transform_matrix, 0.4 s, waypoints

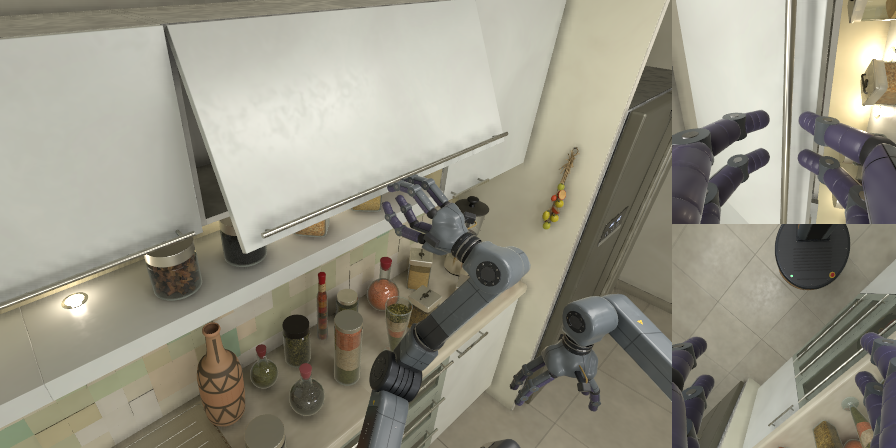R 377 -235 1385, 0 0 -100, 0 100 0, 151, tips 22 -87 176, 22 87 176, -22 87 176, -22 -87 176. L 518 182 1850, 69 69 21, 15 14 -98, 29, tips 22 23 176, 22 -24 176, -22 -24 176, -22 25 176. Camera -323 256 2303, 84 6 -54, 8 -100 1
right matrix: -1.000 0.001 0.001 0.377 0.001 1.000 0.002 -0.235 -0.001 0.002 -1.000 1.385; gripper: 0.151; thumb: 0.022 -0.087 0.176; index: 0.022 0.087 0.176; middle: -0.022 0.087 0.176; ring: -0.022 -0.087 0.176
left matrix: 0.709 0.146 0.690 0.518 -0.705 0.144 0.694 0.182 0.002 -0.979 0.205 1.850; gripper: 0.029; thumb: 0.022 0.023 0.176; index: 0.022 -0.024 0.176; middle: -0.022 -0.024 0.176; ring: -0.022 0.025 0.176

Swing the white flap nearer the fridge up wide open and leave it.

right matrix: -1.000 0.001 0.001 0.379 0.001 1.000 0.001 -0.234 -0.001 0.001 -1.000 1.384
left matrix: 0.718 0.318 0.619 0.526 -0.696 0.332 0.637 0.194 -0.003 -0.888 0.460 1.791; thumb: 0.022 0.024 0.176; ring: -0.022 0.024 0.176
